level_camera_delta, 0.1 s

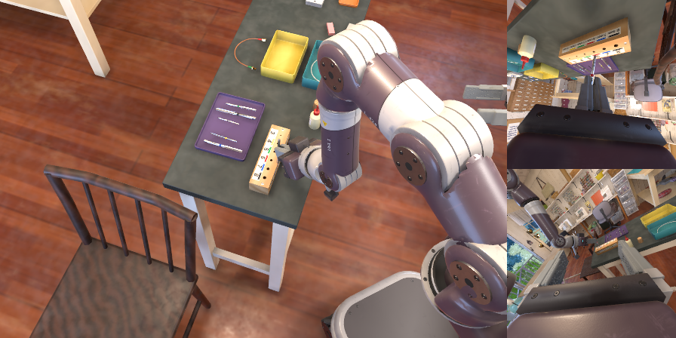R 445 762 557, -99 7 12, 14 43 89, 94. L 56 910 532, -43 69 58, -83 -6 -55, 5. Camera 1041, -1 88 47, 100 1 0

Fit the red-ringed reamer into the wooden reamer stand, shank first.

R500500500500500500500 L504504496506485498495
